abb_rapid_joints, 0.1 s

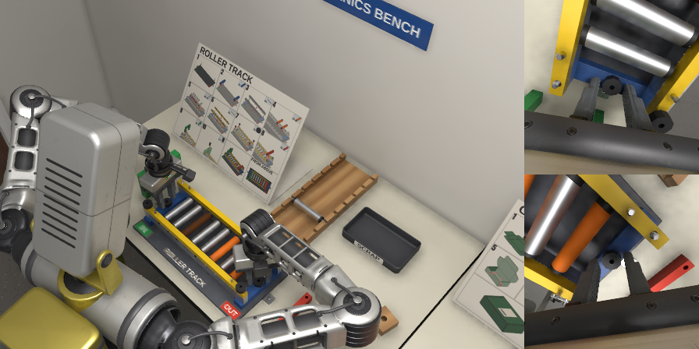R joints 93 47 -99 123 -92 83 -147, 354 -154 57, 0 0 -100, 69 -72 0, 32. L joints 114 42 -126 110 -80 66 149, 415 190 56, 0 0 -100, -100 2 0, 32. Torso joints 362. Base. Camera -204 -545 1208, 55 37 -75, 57 -82 0
T_ROB_R: MoveAbsJ [92.7,46.9,-99.5,123.3,-92.5,83.0,-147.2], vmax, fine, tool0;
T_ROB_R: g_MoveTo 32.2;
T_ROB_L: MoveAbsJ [113.6,42.2,-126.0,110.3,-79.5,66.4,149.2], vmax, fine, tool0;
T_ROB_L: g_MoveTo 32.2;
Set_torso [362.2];
Set_base [0.0,0.0,0.0];

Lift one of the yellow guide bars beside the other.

T_ROB_R: MoveAbsJ [97.0,47.3,-97.9,123.7,-87.6,85.4,-147.7], vmax, fine, tool0;
T_ROB_L: MoveAbsJ [116.8,42.8,-124.2,110.6,-76.3,69.8,148.2], vmax, fine, tool0;
Set_torso [363.3];
